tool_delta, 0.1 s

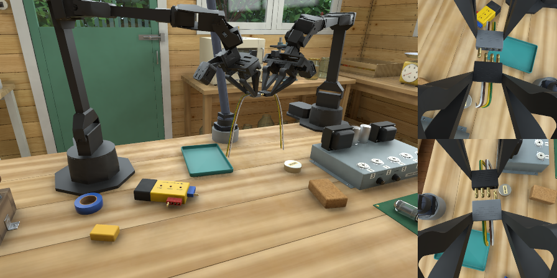R 111 170 724, 45 87 23, 48 -1 -88, 34. L 173 173 760, -47 83 -30, -50 3 86, 34. Camera 1203, 0 39 92, 100 -1 0

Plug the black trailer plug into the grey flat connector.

R500500500500500500495 L504499501500500500495
